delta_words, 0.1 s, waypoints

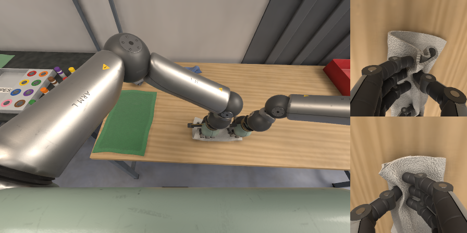R 300 653 339, 1 94 35, -5 35 -94, 8, tips 0 -18 144, 23 0 145, 0 7 147, -23 2 146. L 147 619 317, 1 96 30, 5 -30 95, 5, tips 0 16 144, 23 -2 145, 0 -8 147, -23 -1 146. Base. Head 0 57. Camera 1499, 0 84 54, 100 0 0

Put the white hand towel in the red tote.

R right 2 up 1 away 13 tipaway 5 ccw 1 close 8t500512496i500496498m500493498r500495498 L down 13 away 22 tipaway 4 tipright 1 close 5t500489495i500501500m500509496r500502498 B500500500 E498500
